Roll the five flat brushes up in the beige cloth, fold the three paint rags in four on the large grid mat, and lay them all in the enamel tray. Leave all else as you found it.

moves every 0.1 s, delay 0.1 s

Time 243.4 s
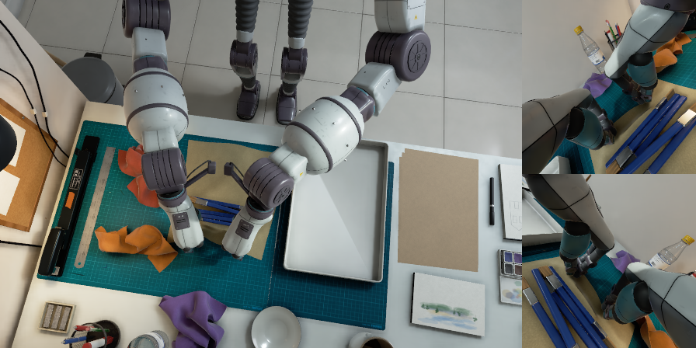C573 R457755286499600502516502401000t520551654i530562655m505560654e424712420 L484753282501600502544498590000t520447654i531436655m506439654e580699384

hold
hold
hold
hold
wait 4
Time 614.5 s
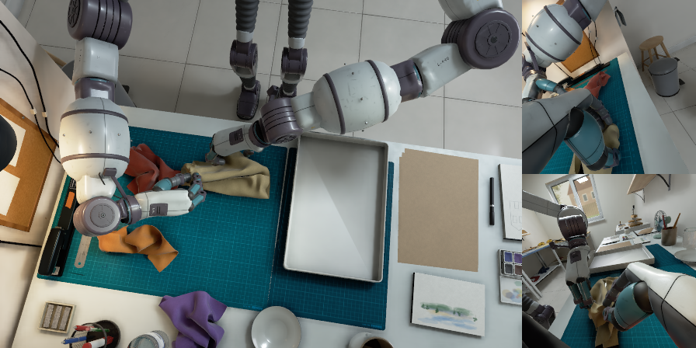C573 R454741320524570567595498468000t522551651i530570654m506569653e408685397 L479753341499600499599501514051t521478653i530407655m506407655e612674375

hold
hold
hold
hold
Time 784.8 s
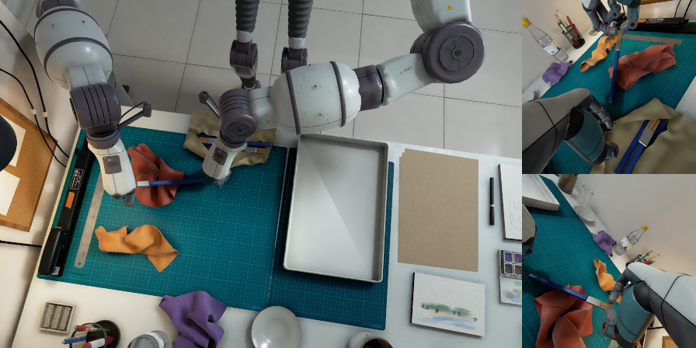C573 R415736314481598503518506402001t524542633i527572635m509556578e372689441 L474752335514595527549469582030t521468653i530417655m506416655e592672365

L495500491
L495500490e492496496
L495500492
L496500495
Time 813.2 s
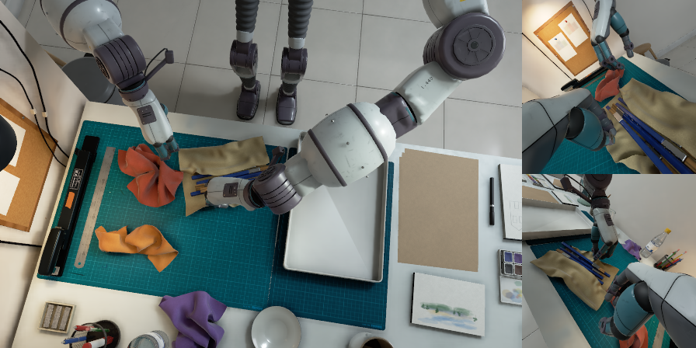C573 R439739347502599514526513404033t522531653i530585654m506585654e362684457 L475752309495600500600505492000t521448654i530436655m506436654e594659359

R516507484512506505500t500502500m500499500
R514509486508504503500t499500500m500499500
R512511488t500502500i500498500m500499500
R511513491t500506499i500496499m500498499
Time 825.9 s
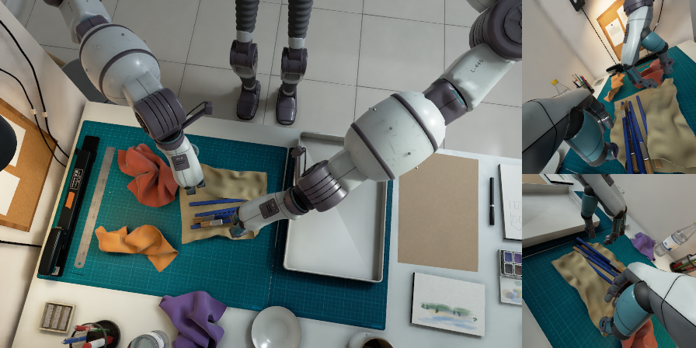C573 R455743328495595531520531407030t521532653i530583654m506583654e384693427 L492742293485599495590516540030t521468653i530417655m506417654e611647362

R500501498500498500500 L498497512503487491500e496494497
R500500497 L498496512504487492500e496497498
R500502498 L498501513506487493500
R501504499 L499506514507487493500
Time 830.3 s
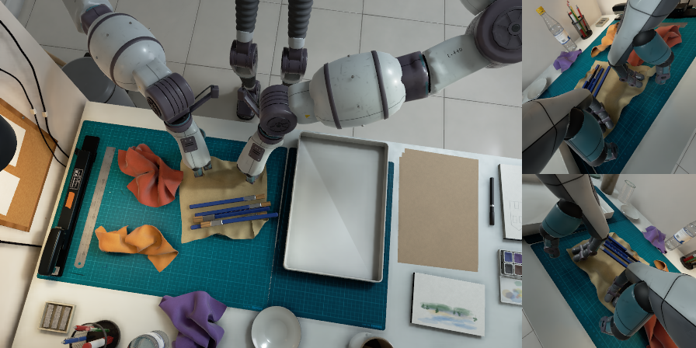C573 R458753343494595530522531407030t521532653i530583654m506583654e380696438 L496752339514595527549469582030t521468653i530417655m506417654e609651362

R501501511 L502501513
R501500510 L502501512
R501501510 L503501512
R501501510 L502500512
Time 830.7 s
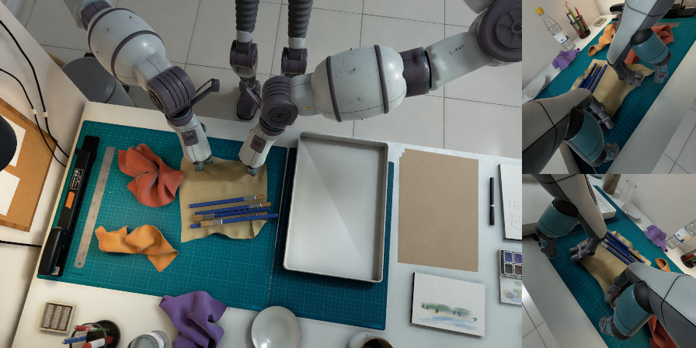C573 R458753348494595530522531407030t521532653i530583654m506583654e379696441 L497752344514595527549469582030t521468653i530417655m506417654e611651363

R501501510 L502500512
R501501509 L502501512
R501501510 L502501512
R501501510 L502500511
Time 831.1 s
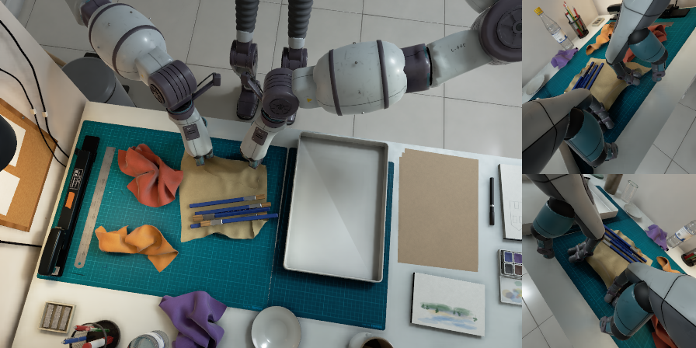C573 R458753351494595530522531407030t521532653i530583654m506583654e378696444 L498752348514595527549469582030t521468653i530417655m506417654e613652364

R500500506
L500500503
Le499497498
hold
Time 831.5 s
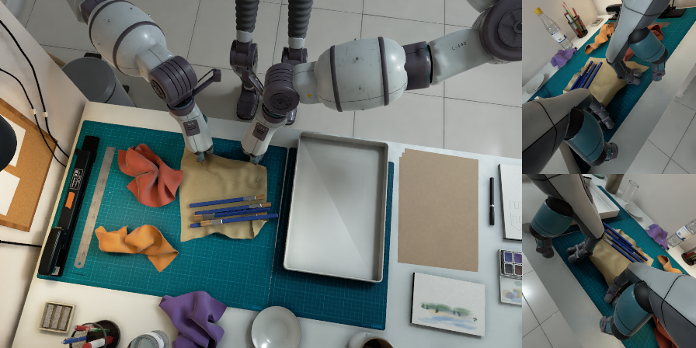C573 R459753354494595530522531407030t521532653i530583654m506583654e377696445 L499752351514595527549469582030t521468653i530417655m506417654e614653365

hold
R502494498 L500494497
R504488497 L500488495
R506484495 L500484493
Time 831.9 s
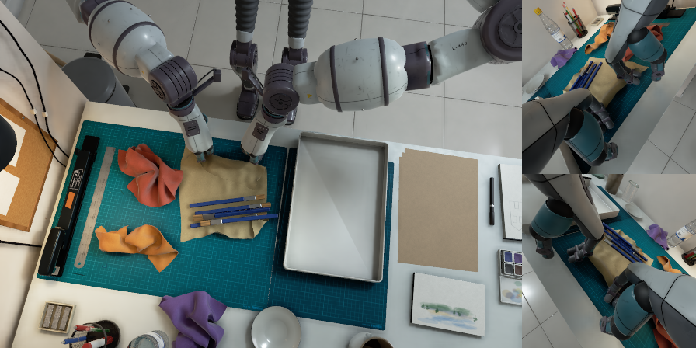C573 R459752353494595530522531407030t521532653i530583654m506583654e377696445 L499751351514595528549469582030t521468653i530417655m506417654e614652364

R505486494 L500486492
R502491488 L498491481
R500497482 L496497469e491492493
R499500478 L494500462e488493492
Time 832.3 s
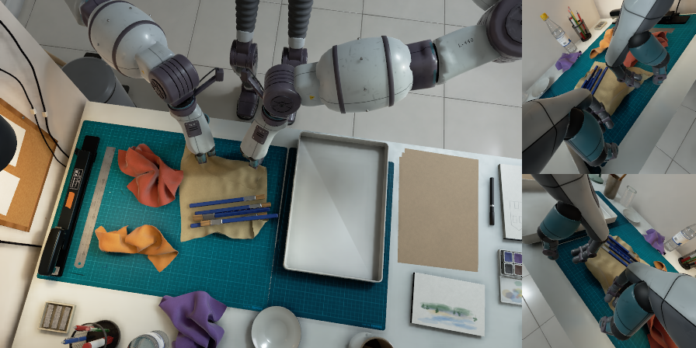C573 R461747350494595530522531407030t521532653i530583654m506583654e378696441 L499746347514595527549469582030t521468653i530417655m506417654e614649364

R498501477 L494500461e487494492
R498500477 L495500462e487496493
R499500480 L495500465e488497493
R499503485 L497503475
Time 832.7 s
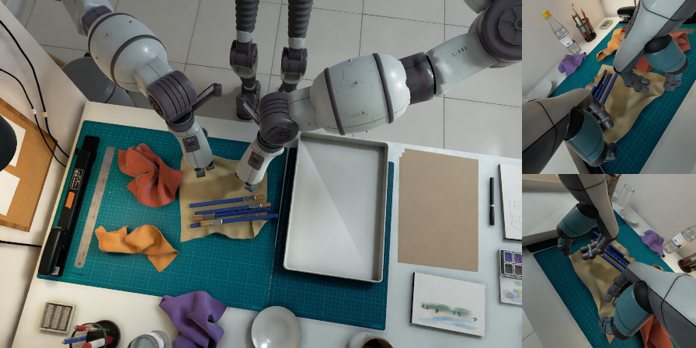C573 R460747340494595531522532408030t521532653i530583654m506583654e382696435 L496746329515595528549468581030t521468653i530417655m506417654e608646360

R499507492 L499508488
R499509496 L499509494
R500508497 L499508495
R500508498 L500508498
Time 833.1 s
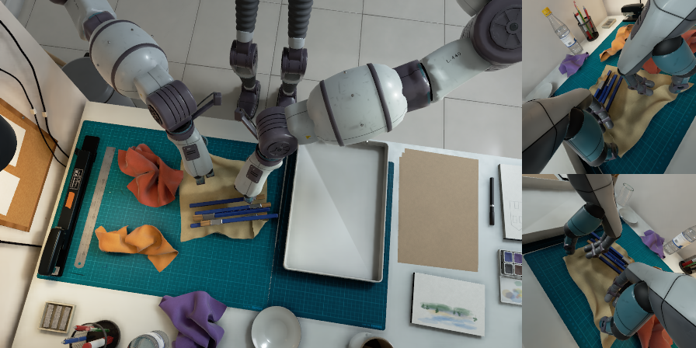C573 R460750337494595531522531408030t521532653i530583654m506583654e383696433 L495749323514595528549469582030t521468653i530417655m506417654e605647359

R500507500 L500507500
R500507501 L501506501
R500506502 L501506502
R501504505 L501504507
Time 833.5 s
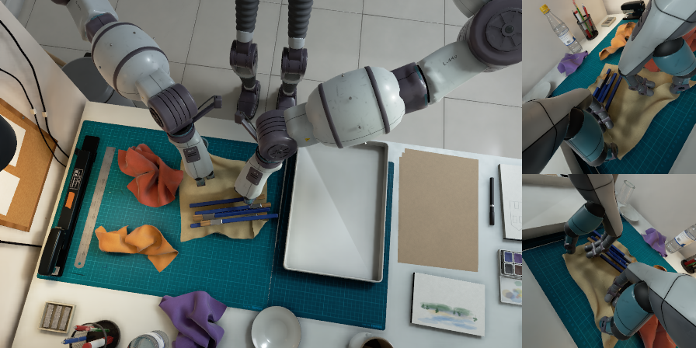C573 R460753337494595531522531408030t521532653i530583654m506583654e384697433 L495752323514595528549469582030t521468653i530417655m506417654e605649359

R501502508 L501502511
R501501510 L502501513
R500501511 L502501513
R500501511i500501501 L502500512e504498501
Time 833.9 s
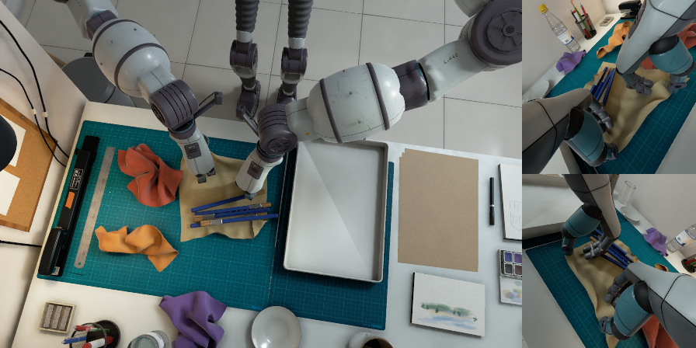C573 R460753339494595530522531407030t521532653i530583654m506583654e383697435 L496752328514595527549469582030t521468653i530417655m506417654e606650360

R500502510 L502500513
R500502511 L502500513
R500502512 L502501515
R501502512 L502500514
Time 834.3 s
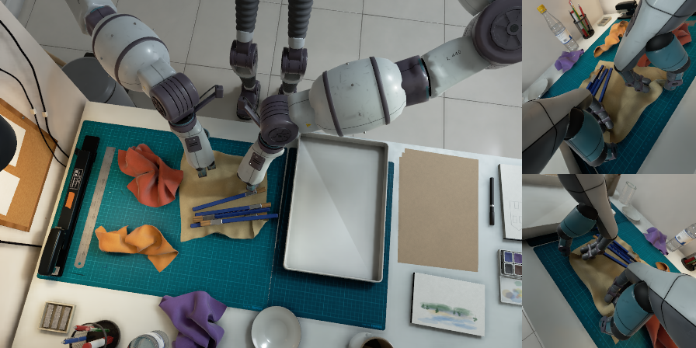C573 R460753343495595530522530407030t521532653i530583655m506583654e382698438 L496753332514595527549469582030t521468653i530417655m506417654e608650361

R501502512e495498506 L502500514
R501502512 L502500514
R500502512 L502500515
R501503513 L502500516
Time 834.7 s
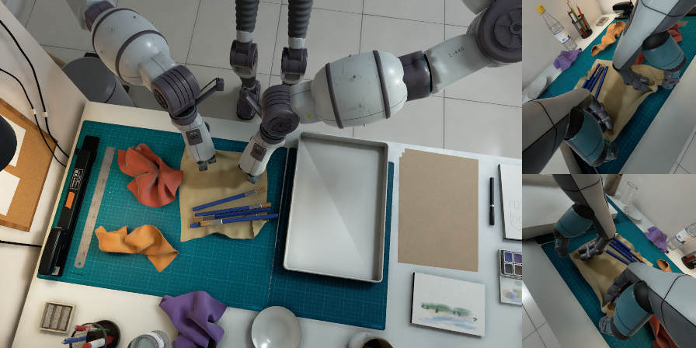C573 R461753348495595530522530407030t521532653i530583655m506583654e380697441 L497753339514595527549469582030t521468653i530417655m506417654e610651363

R501503512i500501500 L502500515e503500501
R501503512 L501500513
R501503511 L502500511
R500503510 L502500511
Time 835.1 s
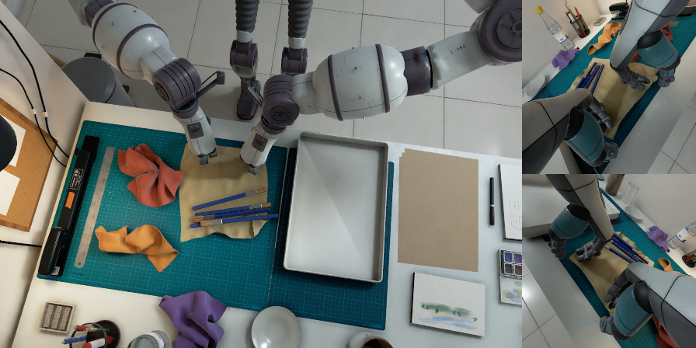C573 R461753352495595530522530407030t521532653i530583655m506583654e379697444 L498753345514595527549469582030t521468653i530417655m506417654e612651363

R500503510 L502500511
R500503510 L501500512
R500503510 L501500511
R500503511 L502501511
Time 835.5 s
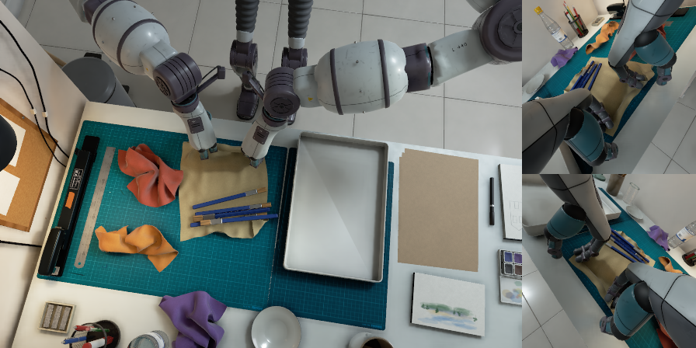C573 R461753355495595529522530407030t521532653i530584655m506583654e378697446 L499753350514595527549469582030t521468653i530417655m506417654e613653365

R501503510 L502500511
R501503508i500499500
hold
L499501500
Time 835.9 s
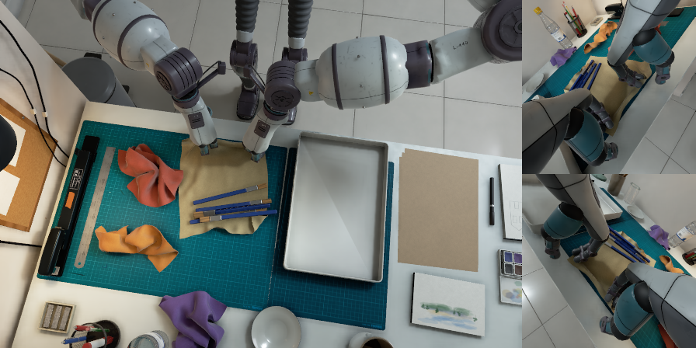C573 R461753358495595529522530407031t521532653i530584655m506583654e377697448 L500753353514595527549469582030t521468653i530417655m506417654e615653366

Ri501499500
hold
Ri501499500
R500500501i500499500 L500497500i500499500e499495498
R500495501 L500492499
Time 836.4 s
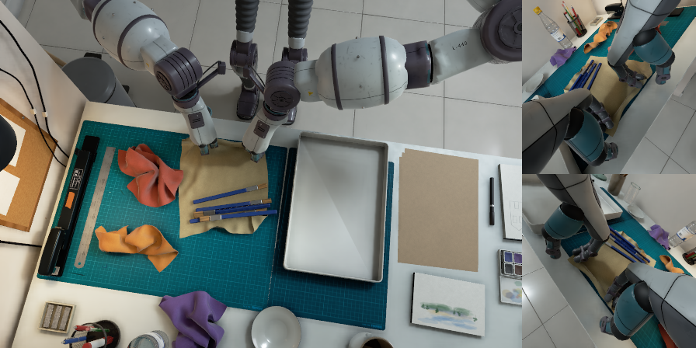C573 R461753358495595530522530407030t521533653i530583655m506583654e377697448 L499753353514595528549469582030t521468653i530417655m506417654e615654366

R500490500 L500488499
R500487499 L500487499
R499487489 L498487492
R497487474i500501500 L496487478
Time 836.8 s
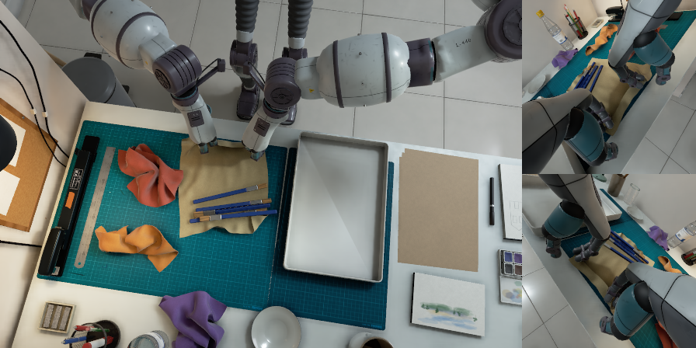C573 R461750358494595530522531407030t521533653i530583655m506583654e376696447 L499749353514595528549469582030t521468653i530416655m506417654e615651365

R495488461 L494489468e491488492
R494489456 L493489465e490488491
R494488456 L492488465e489489491
R494488458 L493488467e490491492
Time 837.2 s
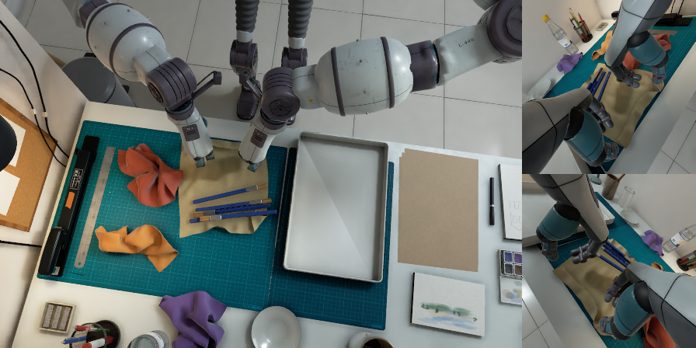C573 R460745345494595531522531408030t521533653i530583655m506583654e380695437 L497743342514595528549469582030t521468653i530416655m506417654e612646362

R494490458499498500500 L493490465499500500500e489492492
R495497456498494500500 L493497464499501500500e486496493
R496503455498491500500 L492503463499502500500e485499493
R496503453498490500500 L491503462498503501500e484499493
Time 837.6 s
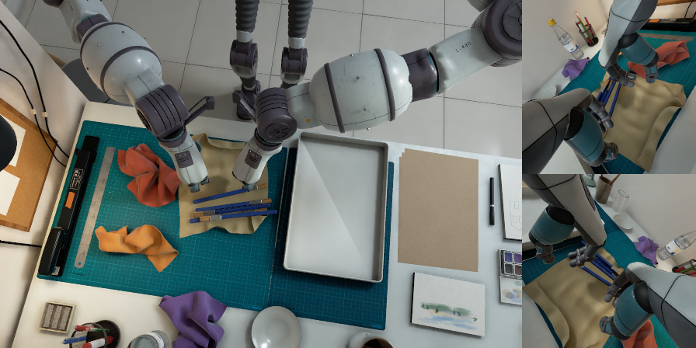C573 R457741327493595530525531408030t521533653i530583655m506583654e385692425 L494740328515595528549469581030t521468653i530416655m506417654e607644359

R496504454498490500500 L492504463498503501500e483500493
R495503454497491500500 L493504463498502500500
R496502454497491500500 L492503462498502500500
R496503454498490500500 L492504463498503500500
